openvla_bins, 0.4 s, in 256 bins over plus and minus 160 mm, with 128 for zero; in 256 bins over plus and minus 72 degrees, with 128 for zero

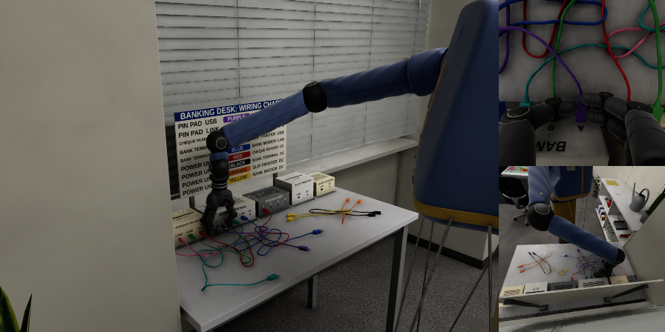R -117 254 1560, -1 95 31, -80 18 -58, 7, tips 0 -18 159, 15 8 159, -15 16 160. Camera 721, -2 -96 -29

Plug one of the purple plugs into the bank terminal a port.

128 128 128 128 128 128 0 128 128 128 128 128 128 128 128 128
